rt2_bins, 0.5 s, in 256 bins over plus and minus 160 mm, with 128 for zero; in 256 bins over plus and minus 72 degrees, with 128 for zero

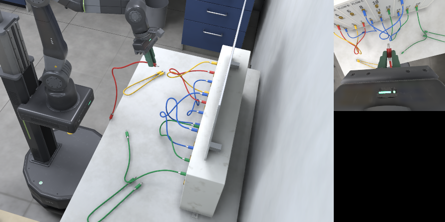R 507 18 1201, 32 -7 -94, -17 -98 1, 12. Base. Camera 805 -1040 2190, -13 64 -76, 96 27 6

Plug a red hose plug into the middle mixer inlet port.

0 158 233 123 129 128 131 255 128 128 128
